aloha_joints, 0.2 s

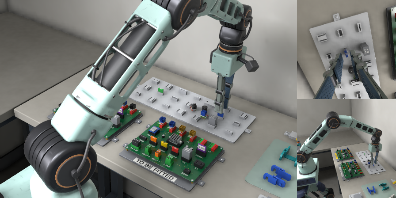R joints 15 42 18 79 -13 62 -87, 610 -32 54, 0 0 -100, -100 -5 0, 21. Torso joints 313. Base. Camera -336 -493 749, 66 51 -55, 63 -78 3
[0.256, 0.727, 0.319, 1.371, -0.234, 1.085, -1.525, 0.15, 0.313, 0.000, 0.000, 0.000]

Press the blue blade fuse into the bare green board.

[0.258, 0.722, 0.318, 1.383, -0.236, 1.071, -1.523, 0.15, 0.313, 0.000, 0.000, 0.000]
